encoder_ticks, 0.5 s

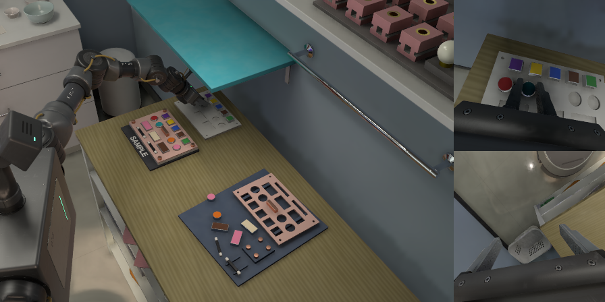R joints -17 134 22 114 -69 37 136, 416 -451 257, 0 0 -100, 0 100 0, 110. L joints 99 77 -123 66 -28 0 -72, 555 779 30, 60 26 -76, 39 -92 0, 25. Torso joints 620. Base. Camera 421 -803 1289, 10 71 -69, 99 -14 0
1849,3574,2296,3342,1265,2466,3600,110,3172,2929,647,2803,1724,2044,1227,25,620,0,0,2048

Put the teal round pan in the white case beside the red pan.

1850,3574,2296,3342,1265,2466,3599,110,3171,2929,646,2805,1726,2043,1227,40,620,0,0,2048
